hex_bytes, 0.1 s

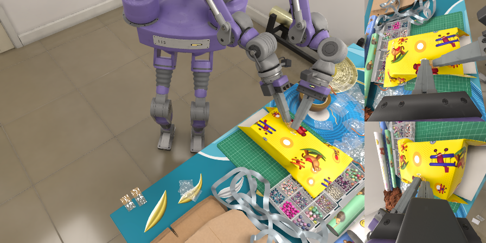R 327 725 559, 41 75 -51, -46 66 59, 0. L 350 728 532, -33 78 -54, -66 22 72, 0. Camera 1537, 0 80 60, 100 0 0

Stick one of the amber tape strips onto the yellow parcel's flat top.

8007EE7E9800800800FFF8157F57E4800800800FFF
